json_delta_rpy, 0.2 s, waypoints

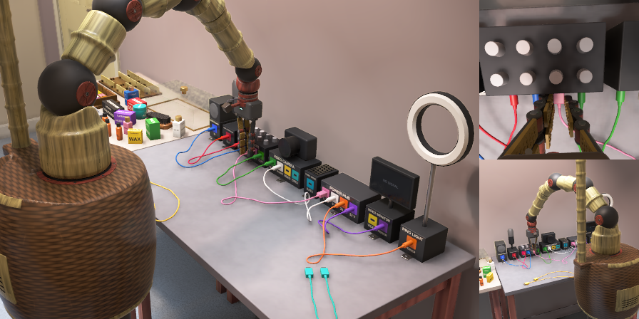R 709 198 854, 1 0 -100, -6 -100 0, 17. Base. Camera -467 -1246 1697, 56 71 -43, 78 -62 0

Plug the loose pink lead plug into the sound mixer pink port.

{"arm": {"position": {"x": -1.1, "y": 0.0, "z": 0.1}, "rotation": {"roll": 0.0, "pitch": 0.1, "yaw": 0.0}, "grip": 0.24}, "base": {"forward": 0.0, "left": -0.1, "turn_left": 0.0}}
